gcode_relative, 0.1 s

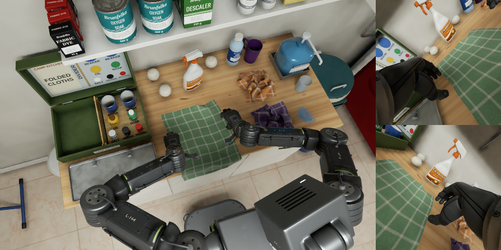R 506 -90 1013, 22 2 -97, 97 9 22, 38, tips 13 14 105, 18 65 106, 3 64 105, -11 65 102, -23 67 92. L 470 150 1011, 9 -1 -100, -99 10 -9, 38, tips 13 -14 104, 17 -65 106, 3 -65 105, -11 -65 102, -23 -66 92. Base. Camera 141 207 2077, 35 -12 -93, -29 -96 1

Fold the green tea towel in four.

T1 G91 G1 X15.4 Y-0.1 Z-2.2 A-0.2 B1.2 C-0.5 S38.3
T2 G91 G1 X19.8 Y0.7 Z-1.7 A-0.1 B0.6 C0.3 S38.4
